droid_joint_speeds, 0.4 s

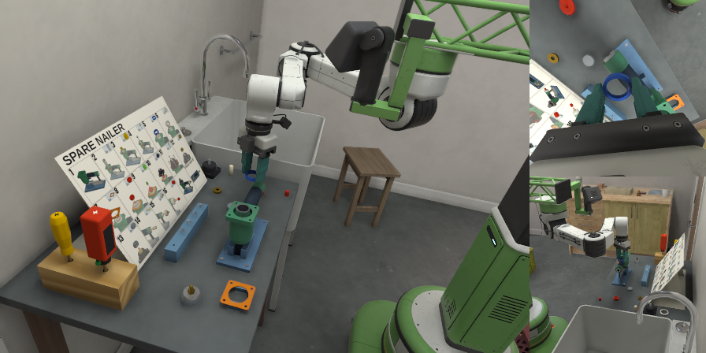R joints 38 93 -90 141 92 -87 39, 671 142 186, 0 -1 -100, -89 45 0, 44. Torso joints 403. Base. Camera 465 900 657, 19 -83 -52, -95 -29 11

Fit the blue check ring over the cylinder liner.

[-0.69, 0.05, 0.05, -0.31, 0.09, -0.01, 0.39, 0.64, -0.004, 0.000, 0.000, 0.000]
